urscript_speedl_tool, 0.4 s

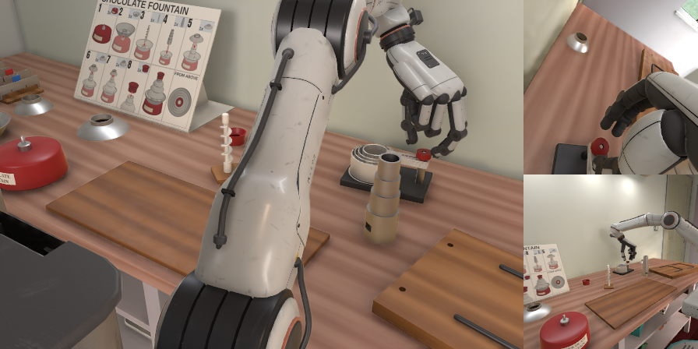R 322 442 897, 1 100 0, 66 0 -75, 40, tips 21 36 176, 34 97 178, 9 98 178, -14 57 91, -31 57 82. Base. Camera 553, 0 50 87, 100 0 0

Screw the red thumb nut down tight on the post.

speedl(in_tool([-0.065, 0.020, -0.174, 0.09, 0.33, 0.00]), a=5)
rq_move(179)
set_thumb([0.000, 0.000, 0.000])
set_index([0.000, 0.000, 0.000])
set_middle([0.000, 0.000, 0.000])
set_ring([0.000, 0.000, 0.006])
set_little([-0.001, -0.001, 0.003])
set_base([0.000, 0.000, 0.000])
